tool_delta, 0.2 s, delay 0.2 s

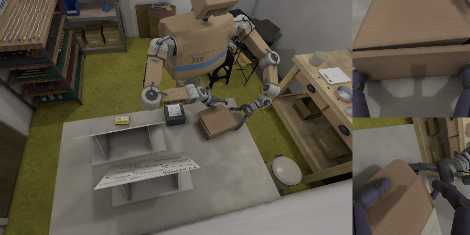R 325 871 631, 72 66 21, 69 -70 -19, 64, tips 0 -41 146, 0 40 147. L 411 955 573, -78 53 -32, -38 0 92, 126, tips 0 78 144, 0 -71 147. Base. Camera 973, 5 85 52, 100 -6 0

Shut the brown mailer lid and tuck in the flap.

R497486513500499501501t500499500i500500500 L500501501500500500491t500475507i500544506 B500500500
